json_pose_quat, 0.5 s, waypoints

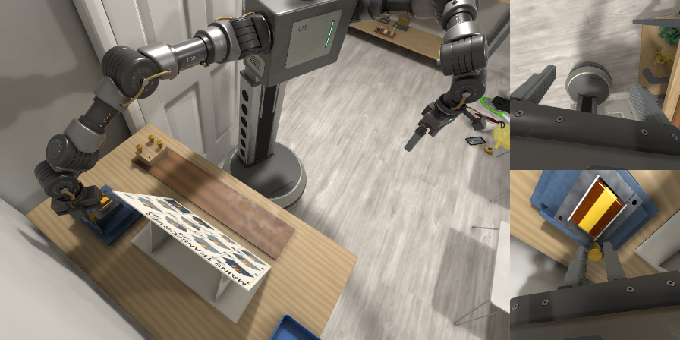R 237 -877 99, 0 0 -100, 28 96 0, 25. L 611 70 279, 0 0 -100, 0 -100 0, 110. Base. Camera 785 -710 901, -45 36 -82, 54 84 7
{"right": {"position": [0.237, -0.877, 0.099], "rotation": [0.000, -0.139, -0.990, 0.000], "gripper": 0.025}, "left": {"position": [0.611, 0.070, 0.279], "rotation": [0.000, -1.000, 0.000, 0.000], "gripper": 0.110}, "base": [0.000, 0.000, 0.000]}

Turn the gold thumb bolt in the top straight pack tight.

{"right": {"rotation": [0.001, 0.243, -0.970, 0.000]}, "left": {"position": [0.611, 0.071, 0.279]}, "base": [0.000, 0.000, 0.001]}
